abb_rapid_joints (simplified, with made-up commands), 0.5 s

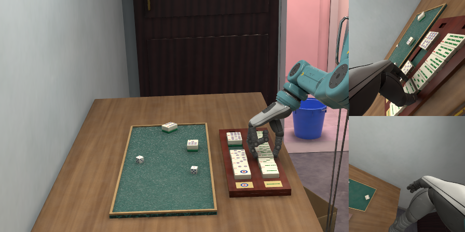R joints 124 -2 -59 66 68 -114 61, 470 24 1391, 0 0 -100, 100 0 0, 96, tips 15 -12 123, 21 106 124, 4 106 125. L joints 9 60 -54 135 -4 -91 83, 301 310 837, -7 20 -98, -94 -35 0, 22, tips 15 -20 124, 15 -70 125, 6 -45 63. Torso joints 358. Base. Camera 33 1584 1424, 35 -87 -35, -93 -36 -5
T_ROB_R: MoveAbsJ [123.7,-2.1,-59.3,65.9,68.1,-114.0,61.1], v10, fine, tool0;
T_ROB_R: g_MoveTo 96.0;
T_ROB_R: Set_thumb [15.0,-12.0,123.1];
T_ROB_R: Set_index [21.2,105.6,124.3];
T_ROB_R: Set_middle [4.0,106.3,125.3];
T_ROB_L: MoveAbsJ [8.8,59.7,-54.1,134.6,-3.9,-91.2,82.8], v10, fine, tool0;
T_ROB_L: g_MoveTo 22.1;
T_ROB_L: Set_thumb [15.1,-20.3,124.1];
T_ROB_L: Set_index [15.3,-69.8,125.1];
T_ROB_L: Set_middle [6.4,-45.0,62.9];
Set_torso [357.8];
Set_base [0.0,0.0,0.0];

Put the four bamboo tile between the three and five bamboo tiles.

T_ROB_L: MoveAbsJ [8.6,59.4,-54.2,134.0,-4.2,-90.8,82.8], v10, fine, tool0;
T_ROB_L: g_MoveTo 22.8;
T_ROB_L: Set_thumb [15.2,-19.1,124.1];
T_ROB_L: Set_index [15.3,-71.1,125.3];
T_ROB_L: Set_middle [6.4,-45.0,62.8];
